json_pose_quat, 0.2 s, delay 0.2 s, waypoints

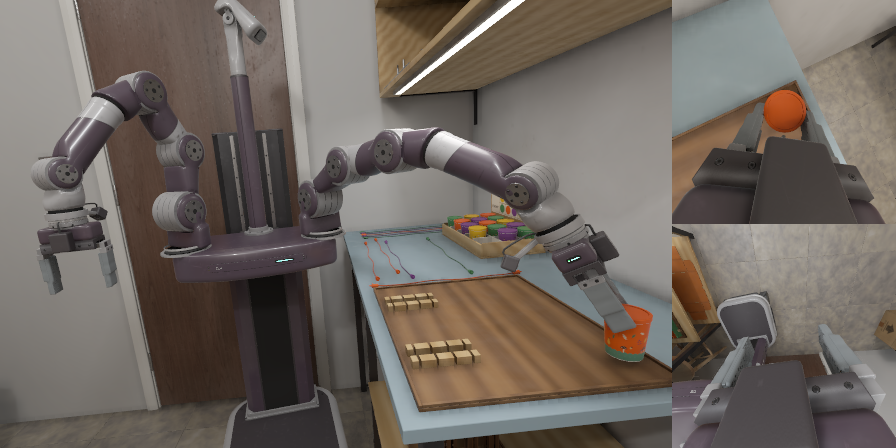R 275 -340 129, 0 0 -100, 0 -100 0, 94. L 628 550 84, 36 39 -85, 74 -68 0, 54. Base. Camera 1031 80 347, -97 15 -20, 17 98 -8
{"right": {"position": [0.275, -0.340, 0.129], "rotation": [0.000, 1.000, 0.000, -0.001], "gripper": 0.094}, "left": {"position": [0.628, 0.550, 0.084], "rotation": [0.111, -0.880, -0.386, -0.253], "gripper": 0.054}, "base": [0.000, 0.000, 0.000]}

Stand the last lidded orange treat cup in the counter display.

{"right": {"rotation": [0.000, 1.000, 0.000, 0.000]}, "left": {"position": [0.595, 0.557, 0.134], "rotation": [0.110, -0.879, -0.388, -0.253], "gripper": 0.052}}
